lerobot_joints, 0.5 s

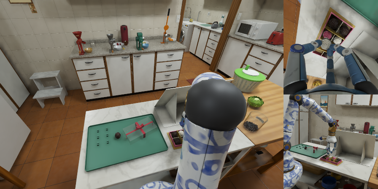R joints 9 13 -27 114 8 55 -38, 385 -208 86, 0 1 -100, 100 -3 0, 15, tips 0 -35 146, 5 1 147, -5 1 147. Torso joints 493. Base. Camera 24 130 651, 77 -19 -61, -24 -97 0
{"j1.pos": 9.3, "j2.pos": 12.7, "j3.pos": -26.8, "j4.pos": 114.1, "j5.pos": 7.7, "j6.pos": 55.0, "j7.pos": -38.1, "grip.pos": 10, "thumb_x.pos": 0.0, "thumb_y.pos": -35.1, "thumb_z.pos": 145.9, "index_x.pos": 5.2, "index_y.pos": 1.4, "index_z.pos": 147.1, "middle_x.pos": -5.3, "middle_y.pos": 0.7, "middle_z.pos": 146.5, "t1.pos": 493.0, "forward.pos": 0.0, "left.pos": 0.0, "turn_left.pos": 0.0}

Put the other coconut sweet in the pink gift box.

{"j1.pos": 12.8, "j2.pos": 17.4, "j3.pos": -28.2, "j4.pos": 111.6, "j5.pos": 10.8, "j6.pos": 53.8, "j7.pos": -44.6, "grip.pos": 15, "thumb_x.pos": 0.0, "thumb_y.pos": -21.3, "thumb_z.pos": 141.8, "index_x.pos": -15.7, "index_y.pos": -9.5, "index_z.pos": 132.1, "middle_x.pos": 14.7, "middle_y.pos": -8.3, "middle_z.pos": 133.2, "t1.pos": 493.2, "forward.pos": 0.1, "left.pos": -0.1, "turn_left.pos": 0.0}
